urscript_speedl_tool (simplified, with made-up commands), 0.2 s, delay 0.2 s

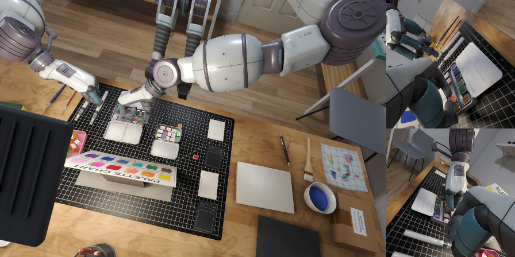R -245 589 392, 19 98 -7, 91 -20 -35, 0, tips 30 54 100, 26 60 154, 8 54 93. L -113 635 349, -1 92 -39, 100 -2 -7, 3, tips 24 -41 133, 27 -73 135, 9 -55 80. Base. Camera 654, 15 87 47, 99 -17 0

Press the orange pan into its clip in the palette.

right: speedl(in_tool([0.000, 0.000, 0.000, 0.00, 0.00, 0.00]), a=5)
right: rq_move(255)
right: set_thumb([0.000, 0.000, 0.000])
right: set_index([0.000, 0.000, 0.000])
right: set_middle([0.000, 0.000, 0.000])
left: speedl(in_tool([0.000, 0.000, 0.000, 0.00, 0.00, 0.00]), a=5)
left: rq_move(234)
left: set_thumb([0.000, 0.000, 0.000])
left: set_index([0.000, 0.000, 0.000])
left: set_middle([0.000, 0.000, 0.027])
set_base([0.000, 0.000, 0.00])
